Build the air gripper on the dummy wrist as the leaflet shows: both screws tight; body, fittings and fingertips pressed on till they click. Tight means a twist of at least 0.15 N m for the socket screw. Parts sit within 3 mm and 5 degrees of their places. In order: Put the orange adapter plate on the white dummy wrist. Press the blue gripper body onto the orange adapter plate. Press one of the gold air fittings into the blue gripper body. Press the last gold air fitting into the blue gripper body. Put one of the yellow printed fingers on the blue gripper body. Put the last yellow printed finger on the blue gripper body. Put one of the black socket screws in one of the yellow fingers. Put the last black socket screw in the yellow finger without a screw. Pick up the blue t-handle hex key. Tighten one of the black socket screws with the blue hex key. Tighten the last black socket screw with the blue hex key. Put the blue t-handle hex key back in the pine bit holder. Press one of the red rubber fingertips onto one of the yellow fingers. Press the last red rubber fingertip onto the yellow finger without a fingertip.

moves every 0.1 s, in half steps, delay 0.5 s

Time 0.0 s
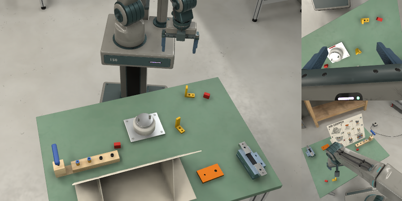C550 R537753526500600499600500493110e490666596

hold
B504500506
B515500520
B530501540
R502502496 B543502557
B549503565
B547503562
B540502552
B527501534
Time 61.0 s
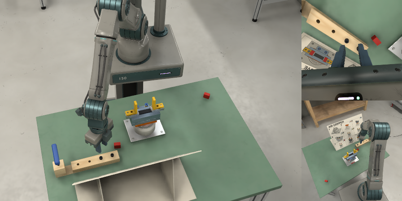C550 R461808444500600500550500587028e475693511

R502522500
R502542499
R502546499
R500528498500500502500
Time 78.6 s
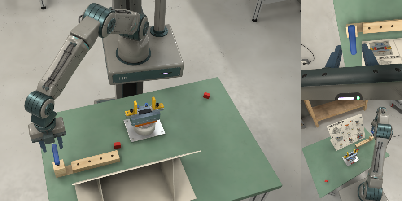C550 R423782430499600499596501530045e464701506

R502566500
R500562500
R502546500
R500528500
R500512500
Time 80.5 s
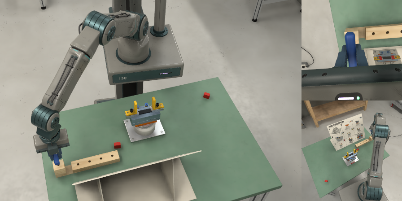C550 R423794430497600501595503530017e464706503

R528452519502516500500
R554452538500532500500
R582446560500546498500
R597440574500554498500
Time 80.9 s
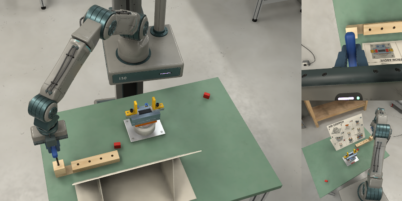C550 R424779430497600501596503529017e465701506

R606442580502556499500
R610446581502556499500
R611454584500554498500
R613460584500554498500
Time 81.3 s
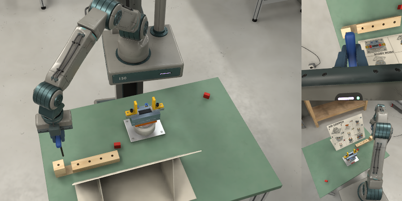C550 R433771437497600501599503511017e473691513

R614470586500556498500
R615484585500558498500
R613502584500560498500
R608514581500558500500
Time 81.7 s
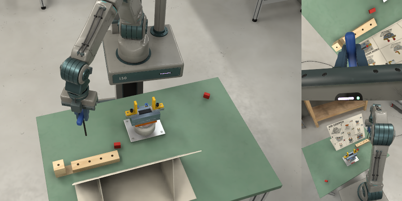C550 R454760452498600501596502473017e486677531

R587520565500548500500
R561518546500536500500
R532512522500520498500
R513504507502508499500
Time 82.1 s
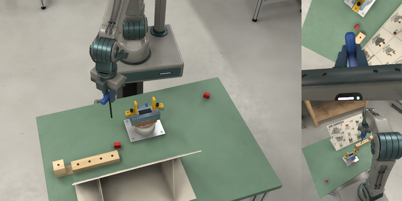C550 R477757469500600500578500437017e492669551

R502500500
R500498500500500500500
hold
hold
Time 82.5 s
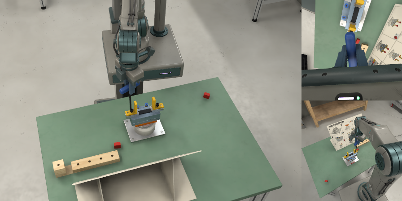C550 R491760480500600500559500419017e492667561

hold
R500500498500456500500
R500500500500412500500
R498500500500388500500
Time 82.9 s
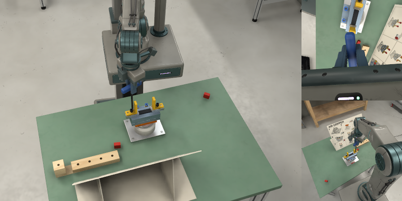C550 R491760480500600500558500419017e492667561

R498500500498388500500
R498500500499388498500
R500500500500388500500
R500500500500386500500
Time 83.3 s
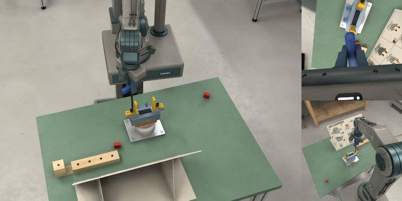C550 R491760479500600500579500438017e492667561

R500500500498386500500
R500498502499386498500
R500498500498388500500
R500500500500388500500
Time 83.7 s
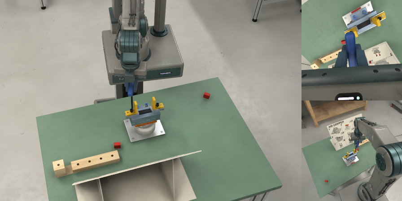C550 R490760479500600500599500511017e492667561

R500500500500386500500
R500500500498386500500
R500498500498386500500
R500500500498386500500
